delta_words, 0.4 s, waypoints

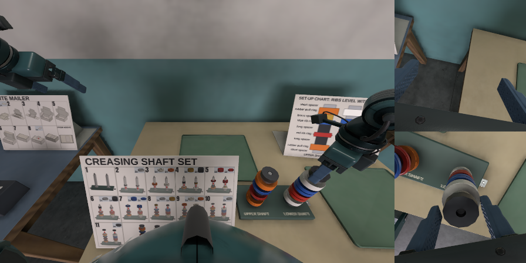R 347 337 207, 0 100 0, 84 1 55, 54. L -409 168 388, 0 79 61, 100 0 0, 110. Base. Head 0 41. Camera 1366, 0 66 75, 100 0 0

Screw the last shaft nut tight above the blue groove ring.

R right 0 ccw 50
